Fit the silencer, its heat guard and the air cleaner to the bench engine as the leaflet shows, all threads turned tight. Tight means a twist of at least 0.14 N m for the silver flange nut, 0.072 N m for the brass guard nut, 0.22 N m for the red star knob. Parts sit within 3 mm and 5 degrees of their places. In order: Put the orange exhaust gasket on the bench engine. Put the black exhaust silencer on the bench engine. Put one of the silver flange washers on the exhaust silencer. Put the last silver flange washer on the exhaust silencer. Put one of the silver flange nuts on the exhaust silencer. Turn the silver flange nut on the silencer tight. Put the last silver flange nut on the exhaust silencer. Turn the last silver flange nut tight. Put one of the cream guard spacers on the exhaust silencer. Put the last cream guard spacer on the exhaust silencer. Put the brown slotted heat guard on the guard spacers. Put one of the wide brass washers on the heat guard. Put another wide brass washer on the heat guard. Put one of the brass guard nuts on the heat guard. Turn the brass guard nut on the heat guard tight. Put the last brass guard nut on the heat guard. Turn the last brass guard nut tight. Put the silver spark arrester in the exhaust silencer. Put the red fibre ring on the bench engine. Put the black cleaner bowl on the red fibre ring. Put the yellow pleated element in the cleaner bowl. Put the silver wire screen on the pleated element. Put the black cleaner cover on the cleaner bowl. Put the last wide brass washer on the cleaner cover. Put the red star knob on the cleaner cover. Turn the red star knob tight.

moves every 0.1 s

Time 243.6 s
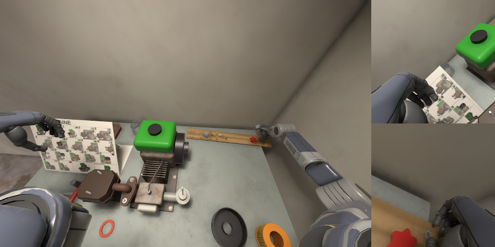C547 R624666370500600500531500595010t518529606i518566608m507544574r490540566l478540559e613601267 L399581303501600500475500403035t515478624i521428626m504428625r487427621l472426610e383594239 E505547

R500511497500504500500
R500510499
R500507499
R500503499
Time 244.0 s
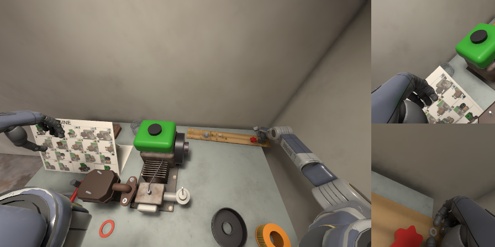C547 R624671369500600500534500594010t518529606i518565608m507544574r490540566l478540559e611602268 L399581303501600500475500403035t515478624i521428626m504428625r487427621l472426610e383594239 E505547

hold
Ri499500500
Rt500504500i500496500
Rt500505500i500495500
hold
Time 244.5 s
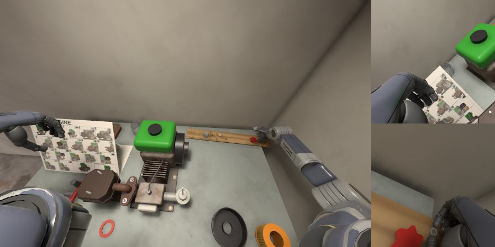C547 R624671370500600501534499594006t518532606i518563607m507544574r490540566l478540559e611602268 L399581303501600500475500403035t515478624i521428626m504428625r487427621l472426610e383594239 E505547

Ri500496500
Ri500496500
Rt500501500
Rt500498500i500499500
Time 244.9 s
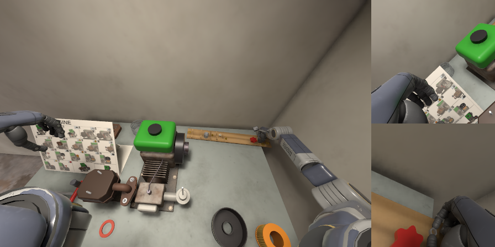C547 R624671370500600501534499594003t518534606i518559607m507544574r490540566l478540559e612602268 L399581303501600500475500403035t515478624i521428626m504428625r487427621l472426610e383594239 E505547

Rt500500499i500499499m500500497r500500498l501500498
Rr500500497
Rt500503499i500497500m500500497l501500497
Rm500500497r500500497
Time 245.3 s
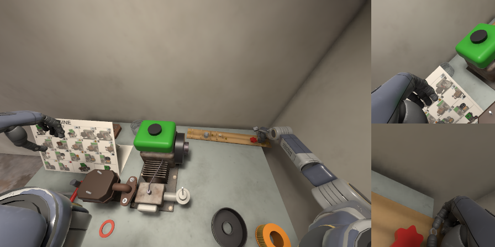C547 R624671369500600500534500594003t517534606i518559607m507544571r490540563l479540557e611602268 L399581303501600500475500403035t515478624i521428626m504428625r487427621l472426610e383594239 E505547

Ri500498500m500500497r500500497l500500498
Ri500497499m500500497l500500498
R500500499t501503499r500501498l500501498
R500494499m500500498
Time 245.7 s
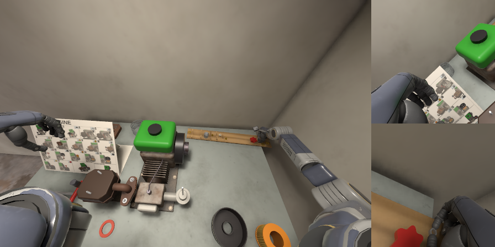C547 R624671369500600500534500594002t518534606i518558607m507544567r490540560l479540554e611602268 L399581303501600500475500403035t515478624i521428626m504428625r487427621l472426610e383594239 E505547

R500485499r500501499
R500475501500501500500
R499469503e508486502
R496462503500502500500e509483502
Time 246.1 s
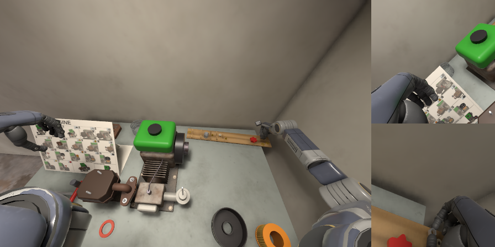C547 R623661370500600500535500594002t518534606i518558608m507544566r490541560l479541554e614599267 L399581303501600500475500403035t515478624i521428626m504428625r487427621l472426610e383594239 E505547

R494458501500503500500e509484501
R491458499500503500500e508485500
R487459497500503500500e507485501
R484459495500503500500e506486501
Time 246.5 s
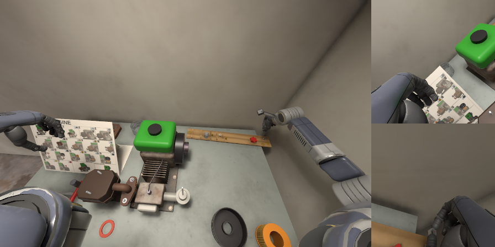C547 R618641370500600501540499592002t518534606i518558608m507544566r490541560l479541554e618592267 L399581303501600500475500403035t515478624i521428626m504428625r487427621l472426610e383594239 E505547

R483460493500504500500e506485501
R480463491500504501500e505486502
R477465489500504501500e504487502
R475466487499504500500e503487503
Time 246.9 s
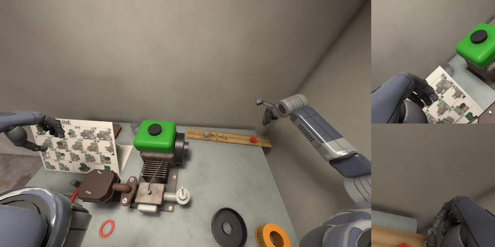C547 R609625366500600501545499589002t518534606i518558608m507544566r490541560l479541554e620586267 L399581303501600500475500403035t515478624i521428626m504428625r487427621l472426610e383594239 E505547

R474468485499504500500e502487505
R472470484500504500500e501488506
R471472483500504500500e501487506
R470475482499503500500
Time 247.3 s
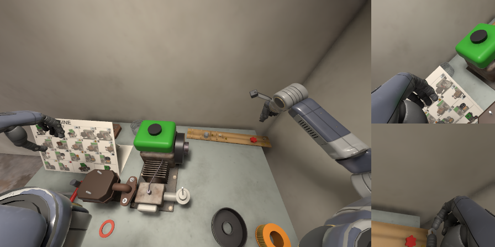C547 R597612359501600501551499586002t518534606i518558608m507544566r490541560l479541554e621581269 L399581303501600500475500403035t515478624i521428626m504428625r487427621l472426610e383594239 E505547

R469477481499503501500
R468478479500504501500
R468480478500504500500
R468483476499503500500e495490513
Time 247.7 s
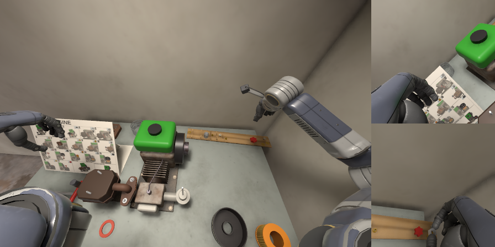C547 R582602350500600501556499583002t518534606i518558608m507544566r490541560l479541554e620577273 L399581303501600500475500403035t515478624i521428626m504428625r487427621l472426610e383594239 E505547

R467486475499503500500e494488514
R468490474500503500500e497478511
R469494473500502501500e498466508
R477500474499502501500e501470503
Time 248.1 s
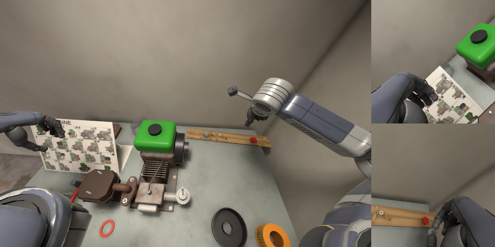C547 R569599338500600501559499581002t518534606i518558608m507544566r490541560l479541554e619568277 L399581303501600500475500403035t515478624i521428626m504428625r487427621l472426610e384595239 E505547

R485505478e500481501
R493505487499501500500e500493501
Re500498501
R501501499
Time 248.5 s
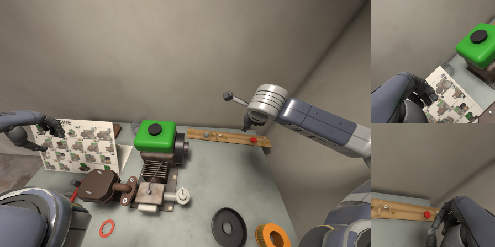C547 R566600334500600500560499580002t518534606i518558608m507544566r490541560l479541554e619562278 L399581303501600500475500403035t515478624i521428626m504428625r487427621l472426610e383594239 E505547

hold
hold
hold
B498502499
B493507498
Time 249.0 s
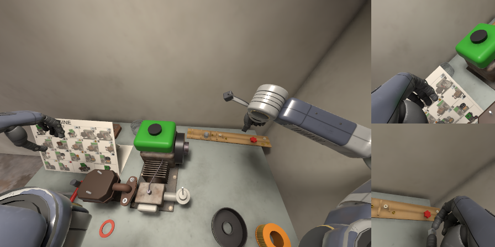C547 R566601334500600500560500580002t518534606i518558608m507544566r490541560l479541554e619562278 L399581303501600500475500403035t515478624i521428626m504428625r487427621l472426610e383594239 E505547

B485514496
B478522494
B471529492
B465535491
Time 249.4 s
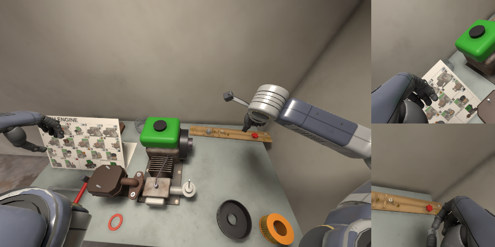C547 R565601333500600500560500580002t518534606i518558608m507544566r490541560l479541554e618562277 L399581302500600500475500403035t515478624i521428626m504428625r487427621l472426610e382594238 E505547

B460540489
B457543488
B455545488
B454546488
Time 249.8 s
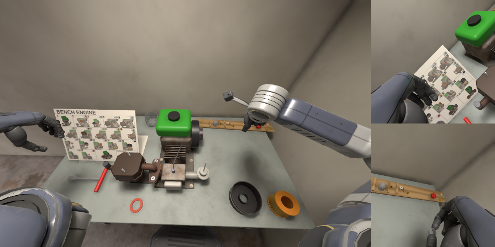C547 R566600334500600500560500580002t518534606i518558608m507544566r490541560l479541554e619562278 L399581303501600500475500403035t515478624i521428626m504428625r487427621l472426610e383594239 E505547

B455545487
B456543487
B459541489
B463537490
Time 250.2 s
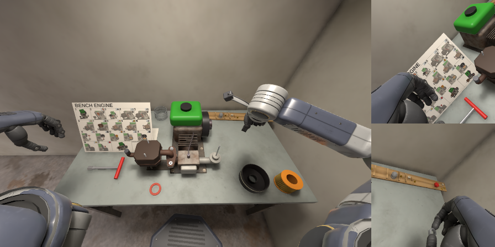C547 R566600334500600500560500580002t518534606i518558608m507544566r490541560l479541554e619562278 L399581303501600500475500403035t515478624i521428626m504428625r487427621l472426610e384594239 E505547

Rt500503499i501496498r500501499 B469531491
B475525493
B482518495
B489510497
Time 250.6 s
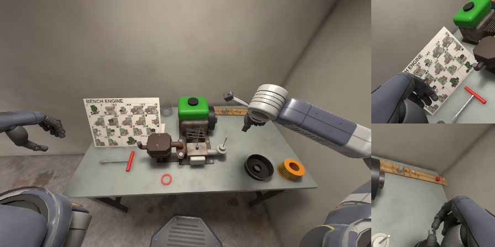C547 R566600334501600500560499580002t518534606i519558608m507544566r490542559l479541554e620562278 L400581304501600500475500403035t515478624i521428626m504428625r487427621l472426610e384594240 E505547

hold
hold
hold
hold
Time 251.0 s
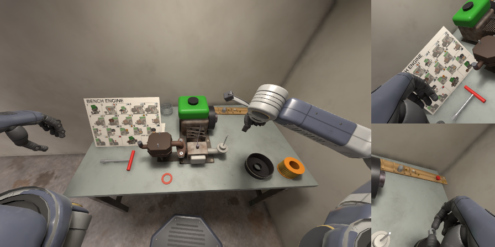C547 R566601334500600500560500580002t518534606i519558608m507544566r490542559l479541554e618562277 L399581303500600500475500403035t515478624i521428626m504428625r487427621l472426610e383594239 E505547

hold
hold
hold
hold
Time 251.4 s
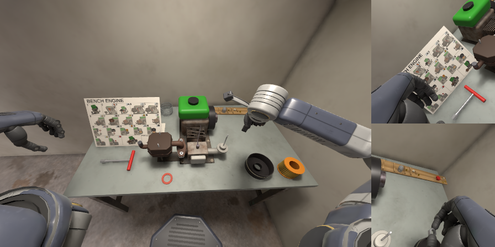C547 R566600334500600500560500580002t518534606i519558608m507544566r490542559l479541554e619562278 L399581303501600500475500403035t515478624i521428626m504428625r487427621l472426610e384594239 E505547

R495499499e497490504
R486498498e493479509
R477500497500501500500e486474516
R471503496500502500500e480470520
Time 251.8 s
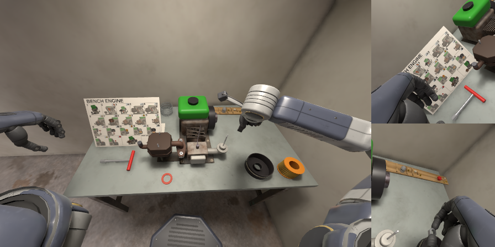C547 R560601334500600500561500579002t518534606i519558608m507544566r490542559l479541554e615555282 L399581303501600500475500403035t515478624i521428626m504428625r487427621l472426610e383594239 E505547

R464506495500502500500e471467525
R458509495500503501500e464475530
R455512495500504501500e457490534
R453515495500504500500e453493533
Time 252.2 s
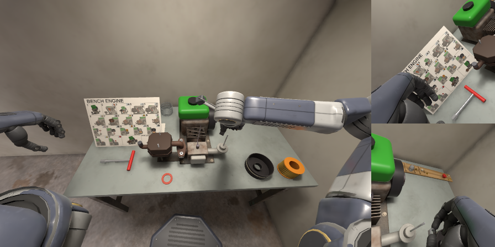C547 R542605332500600500564500576002t518534606i519558608m507544566r490542559l479541554e600545295 L399581303501600500475500403035t515478624i521428626m504428625r487427621l472426610e384594239 E505547

R453517495500503500500e449498530
R453518494500503500500e449499525
R455520494500504501500e448500520 L501499498
R456521495500504501500e450508517
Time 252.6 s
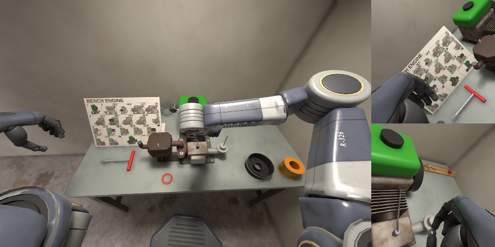C547 R521613330501600500569499573002t518534606i519558608m507544566r490542559l479541554e577543306 L399581303501600500475500403035t515478624i521428626m504428625r487427621l472426610e384594239 E505547

R457525495500503501500e453520515
R460528495500503500500e455523511
R467531496500503500500e460522506
R473533496500503501500
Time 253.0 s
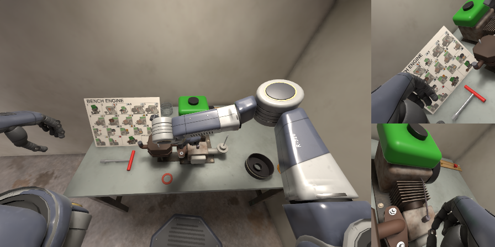C547 R503625328501600500572500569002t518534606i519558608m507544566r490542559l479541554e557552311 L399581303501600500475500403035t515478624i521428626m504428625r487427621l472426610e384594239 E505547

R483530497
R493523498
R498512499
R500503499501501500500
